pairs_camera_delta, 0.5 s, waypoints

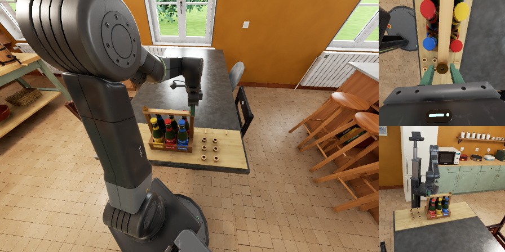R 15 -80 661, 0 67 75, -4 -74 67, 40. Base. Head -49 48. Camera 745, 0 -67 -74

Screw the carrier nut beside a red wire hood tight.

position x=+0 y=-1 z=+0 rotation rx=-0.1 ry=-38.2 rz=-43.0 | base forward=+0 left=+0 turn_left=+0.0 | head pan=+0.1 tilt=-0.1
